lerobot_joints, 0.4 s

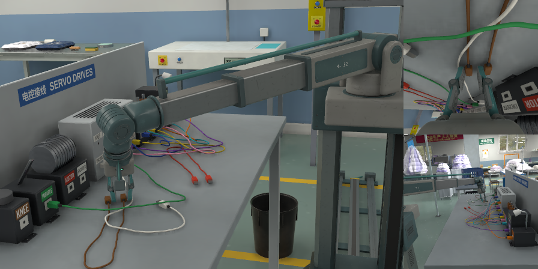R joints 41 85 208 208 -20 -93 112, 638 -607 20, -33 -18 -93, 47 -88 0, 26. Torso joints 634. Base. Camera 1701 -56 537, -91 -28 -30, -28 96 -4
{"j1.pos": 40.5, "j2.pos": 85.2, "j3.pos": 207.5, "j4.pos": 207.7, "j5.pos": -20.4, "j6.pos": -93.3, "j7.pos": 111.6, "grip.pos": 27, "t1.pos": 634.1, "forward.pos": 0.0, "left.pos": 0.0, "turn_left.pos": 0.0}

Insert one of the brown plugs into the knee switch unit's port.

{"j1.pos": 40.4, "j2.pos": 85.2, "j3.pos": 208.2, "j4.pos": 208.4, "j5.pos": -20.3, "j6.pos": -93.4, "j7.pos": 111.8, "grip.pos": 0, "t1.pos": 634.0, "forward.pos": -0.1, "left.pos": 0.0, "turn_left.pos": 0.0}
